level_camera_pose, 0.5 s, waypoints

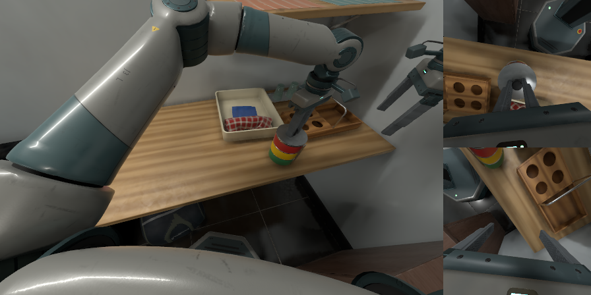R 560 339 388, 0 100 1, 46 0 89, 128. L 260 389 376, 0 100 0, -85 0 -53, 26. Base. Head 8 52. Camera 545, 0 79 61, 100 0 0
R640585347500600501546500589128 L565597344500600500415500447026 B500500500 E500500

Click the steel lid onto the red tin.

L565599344500600500415500447008
